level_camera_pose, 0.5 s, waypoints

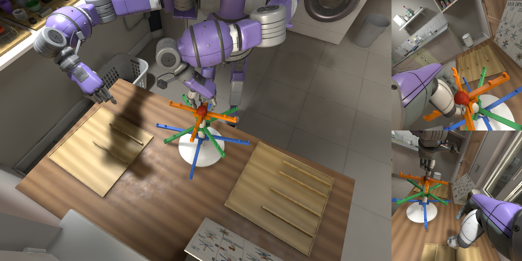R -303 602 497, 25 97 7, 63 -10 -77, 29, tips 15 16 125, 15 77 125, 6 43 74, -10 40 66. L 17 621 463, 0 100 0, -97 0 23, 24, tips 15 -20 124, 15 -74 125, 7 -43 74, -10 -40 66. Base. Camera 918, -1 86 51, 100 1 0
R424650374525597507563490423029t500500500i500500500m500500500r500500500 L504655366500600500403500523024t500500500i500500500m500500500r500500500 B500500500

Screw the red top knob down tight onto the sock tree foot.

R424651374525597507563490423029i500501500m500501500 L504655366500600500403500523013t500493500i500508500r500500499
